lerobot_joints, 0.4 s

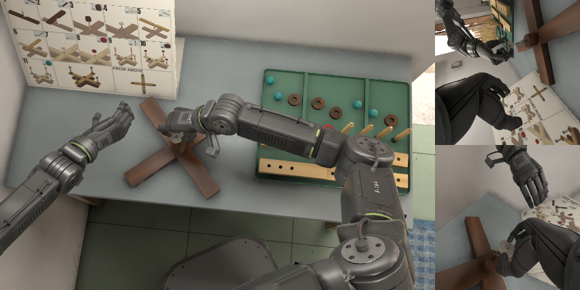R joints 32 34 -58 91 62 -40 -12, 486 -54 103, -4 21 -98, 63 77 13, 14, tips 14 21 90, 15 57 92, 5 37 54, -8 34 49, -18 34 45. L joints 63 41 -99 89 63 2 -67, 578 64 174, 83 -21 -51, 26 97 2, 49, tips 13 -8 104, 18 -70 106, 3 -70 105, -10 -71 102, -23 -73 91. Torso joints 855. Base. Camera 187 -37 1130, 23 -10 -97, -40 -92 0
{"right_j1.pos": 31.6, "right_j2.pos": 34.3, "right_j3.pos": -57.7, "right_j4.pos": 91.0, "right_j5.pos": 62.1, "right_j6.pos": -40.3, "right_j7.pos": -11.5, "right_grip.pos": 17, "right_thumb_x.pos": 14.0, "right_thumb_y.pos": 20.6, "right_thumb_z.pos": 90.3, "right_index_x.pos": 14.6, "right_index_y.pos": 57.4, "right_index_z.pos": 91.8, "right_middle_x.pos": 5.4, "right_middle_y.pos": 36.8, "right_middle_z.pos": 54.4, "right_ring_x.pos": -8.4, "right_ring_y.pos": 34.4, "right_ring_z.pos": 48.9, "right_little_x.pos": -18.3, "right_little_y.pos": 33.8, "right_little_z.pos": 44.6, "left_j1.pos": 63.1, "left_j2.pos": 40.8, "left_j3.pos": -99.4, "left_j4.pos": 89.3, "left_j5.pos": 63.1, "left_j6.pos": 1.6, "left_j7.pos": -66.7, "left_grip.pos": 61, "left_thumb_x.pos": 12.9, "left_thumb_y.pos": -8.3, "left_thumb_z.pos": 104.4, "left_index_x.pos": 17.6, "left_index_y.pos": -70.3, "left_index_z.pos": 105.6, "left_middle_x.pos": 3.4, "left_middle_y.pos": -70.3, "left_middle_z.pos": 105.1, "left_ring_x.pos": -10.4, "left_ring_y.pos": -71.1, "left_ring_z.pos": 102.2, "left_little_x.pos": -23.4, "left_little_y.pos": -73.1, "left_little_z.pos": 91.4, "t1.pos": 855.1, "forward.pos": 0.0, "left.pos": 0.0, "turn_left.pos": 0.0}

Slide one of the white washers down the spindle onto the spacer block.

{"right_j1.pos": 31.9, "right_j2.pos": 33.8, "right_j3.pos": -58.4, "right_j4.pos": 90.4, "right_j5.pos": 61.4, "right_j6.pos": -39.5, "right_j7.pos": -10.5, "right_grip.pos": 0, "right_thumb_x.pos": 13.8, "right_thumb_y.pos": 22.3, "right_thumb_z.pos": 89.5, "right_index_x.pos": 14.7, "right_index_y.pos": 52.9, "right_index_z.pos": 90.3, "right_middle_x.pos": 5.3, "right_middle_y.pos": 36.8, "right_middle_z.pos": 55.1, "right_ring_x.pos": -8.5, "right_ring_y.pos": 34.1, "right_ring_z.pos": 49.2, "right_little_x.pos": -18.0, "right_little_y.pos": 33.9, "right_little_z.pos": 44.8, "left_j1.pos": 63.1, "left_j2.pos": 40.8, "left_j3.pos": -99.5, "left_j4.pos": 89.4, "left_j5.pos": 63.1, "left_j6.pos": 1.6, "left_j7.pos": -66.6, "left_grip.pos": 61, "left_thumb_x.pos": 13.0, "left_thumb_y.pos": -8.0, "left_thumb_z.pos": 104.4, "left_index_x.pos": 17.6, "left_index_y.pos": -70.5, "left_index_z.pos": 105.6, "left_middle_x.pos": 3.4, "left_middle_y.pos": -70.2, "left_middle_z.pos": 105.0, "left_ring_x.pos": -10.4, "left_ring_y.pos": -70.9, "left_ring_z.pos": 102.2, "left_little_x.pos": -23.4, "left_little_y.pos": -73.1, "left_little_z.pos": 91.4, "t1.pos": 854.9, "forward.pos": 0.1, "left.pos": -0.1, "turn_left.pos": 0.0}
